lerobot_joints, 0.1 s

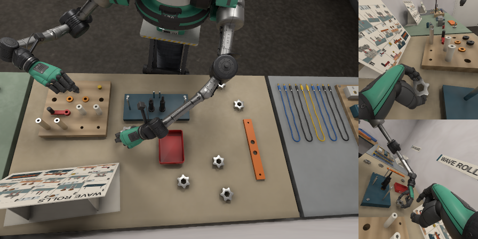R joints 18 42 16 94 105 -93 -61, 447 -313 217, 17 48 -86, 29 81 51, 19, tips 15 23 124, 15 71 126, 6 43 74, -10 40 66, -22 39 60. L joints 72 9 -89 53 113 -44 -17, 522 -117 33, -37 -28 -88, -62 79 1, 40, tips 15 -19 124, 24 -74 126, 7 -73 125, -10 -40 60, -21 -40 54. Torso joints 321. Base. Camera 817 74 924, -41 3 -91, -13 99 9
{"right_j1.pos": 17.9, "right_j2.pos": 42.1, "right_j3.pos": 16.2, "right_j4.pos": 94.0, "right_j5.pos": 104.9, "right_j6.pos": -93.3, "right_j7.pos": -60.5, "right_grip.pos": 20, "right_thumb_x.pos": 15.4, "right_thumb_y.pos": 22.9, "right_thumb_z.pos": 124.2, "right_index_x.pos": 15.2, "right_index_y.pos": 71.0, "right_index_z.pos": 125.7, "right_middle_x.pos": 6.5, "right_middle_y.pos": 43.1, "right_middle_z.pos": 74.2, "right_ring_x.pos": -10.3, "right_ring_y.pos": 40.2, "right_ring_z.pos": 65.8, "right_little_x.pos": -21.6, "right_little_y.pos": 38.9, "right_little_z.pos": 59.6, "left_j1.pos": 72.1, "left_j2.pos": 8.7, "left_j3.pos": -89.4, "left_j4.pos": 52.8, "left_j5.pos": 113.2, "left_j6.pos": -44.5, "left_j7.pos": -17.0, "left_grip.pos": 41, "left_thumb_x.pos": 15.1, "left_thumb_y.pos": -19.2, "left_thumb_z.pos": 124.4, "left_index_x.pos": 23.6, "left_index_y.pos": -74.5, "left_index_z.pos": 125.5, "left_middle_x.pos": 6.8, "left_middle_y.pos": -73.3, "left_middle_z.pos": 125.1, "left_ring_x.pos": -9.5, "left_ring_y.pos": -39.9, "left_ring_z.pos": 59.5, "left_little_x.pos": -21.2, "left_little_y.pos": -39.8, "left_little_z.pos": 53.6, "t1.pos": 321.2, "forward.pos": 0.0, "left.pos": 0.0, "turn_left.pos": 0.0}

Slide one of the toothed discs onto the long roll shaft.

{"right_j1.pos": 17.9, "right_j2.pos": 42.2, "right_j3.pos": 16.3, "right_j4.pos": 94.2, "right_j5.pos": 104.9, "right_j6.pos": -93.2, "right_j7.pos": -60.4, "right_grip.pos": 20, "right_thumb_x.pos": 14.9, "right_thumb_y.pos": 22.3, "right_thumb_z.pos": 124.0, "right_index_x.pos": 14.4, "right_index_y.pos": 71.3, "right_index_z.pos": 125.9, "right_middle_x.pos": 6.5, "right_middle_y.pos": 43.2, "right_middle_z.pos": 74.4, "right_ring_x.pos": -10.4, "right_ring_y.pos": 40.1, "right_ring_z.pos": 65.3, "right_little_x.pos": -20.7, "right_little_y.pos": 39.0, "right_little_z.pos": 59.2, "left_j1.pos": 77.3, "left_j2.pos": 14.4, "left_j3.pos": -91.6, "left_j4.pos": 63.2, "left_j5.pos": 113.0, "left_j6.pos": -44.3, "left_j7.pos": -9.9, "left_grip.pos": 25, "left_thumb_x.pos": 17.1, "left_thumb_y.pos": -38.2, "left_thumb_z.pos": 120.4, "left_index_x.pos": 22.6, "left_index_y.pos": -64.5, "left_index_z.pos": 123.5, "left_middle_x.pos": 5.7, "left_middle_y.pos": -64.8, "left_middle_z.pos": 122.8, "left_ring_x.pos": -9.6, "left_ring_y.pos": -40.9, "left_ring_z.pos": 57.3, "left_little_x.pos": -21.1, "left_little_y.pos": -40.6, "left_little_z.pos": 52.4, "t1.pos": 320.8, "forward.pos": 0.0, "left.pos": 0.0, "turn_left.pos": 0.0}
